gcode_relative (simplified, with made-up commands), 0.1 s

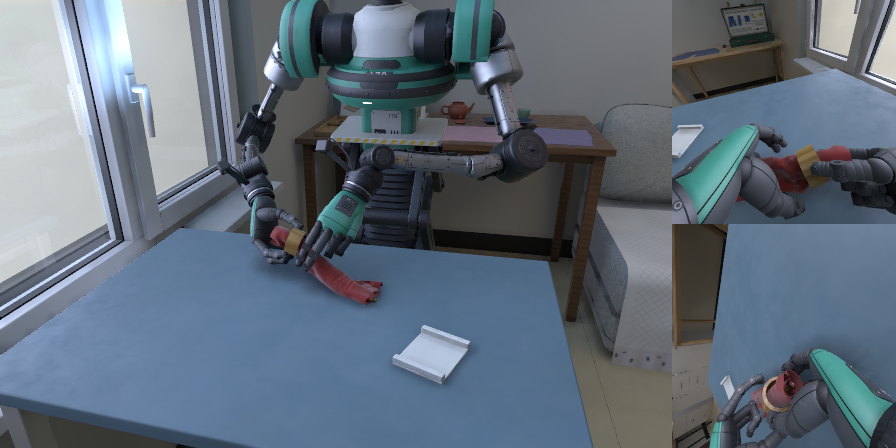R 464 -101 67, 37 92 -8, 50 -28 -82, 45, tips 15 15 124, 24 75 125, 6 75 125, -10 43 56, -22 42 51. L 479 -51 54, 1 -48 -88, -100 -3 0, 75, tips 15 -2 124, 24 -92 125, 7 -92 126, -10 -41 65, -21 -39 59. Base. Camera 1291 264 478, -88 -29 -39, -30 95 -3

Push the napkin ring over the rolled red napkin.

T1 G91 G1 X0.0 Y0.0 Z0.0 A0.0 B0.0 C0.0 S30.4
T2 G91 G1 X-3.1 Y-2.7 Z2.9 A-3.8 B0.0 C0.0 S74.3
